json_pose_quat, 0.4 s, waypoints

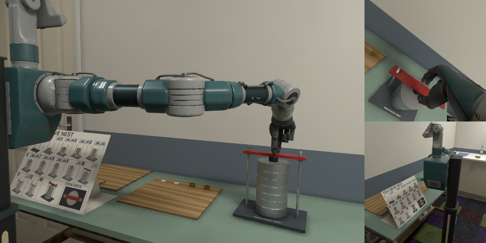R 336 -754 241, 2 3 -100, 98 -18 2, 33, tips 15 23 124, 24 71 125, 6 71 125, -10 40 65, -22 40 58. Base. Camera -577 -657 416, 96 25 -10, 25 -97 2
{"arm": {"position": [0.336, -0.754, 0.241], "rotation": [0.005, -0.769, -0.640, -0.018], "gripper": 0.033, "thumb": [0.015, 0.023, 0.124], "index": [0.024, 0.071, 0.125], "middle": [0.006, 0.071, 0.125], "ring": [-0.010, 0.040, 0.065], "little": [-0.022, 0.040, 0.058]}, "base": [0.000, 0.000, 0.000]}

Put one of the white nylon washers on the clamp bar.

{"arm": {"position": [0.336, -0.754, 0.249], "rotation": [0.003, -0.770, -0.638, -0.015], "thumb": [0.015, 0.022, 0.124], "ring": [-0.010, 0.040, 0.066], "little": [-0.022, 0.039, 0.060]}, "base": [0.000, 0.000, -0.001]}
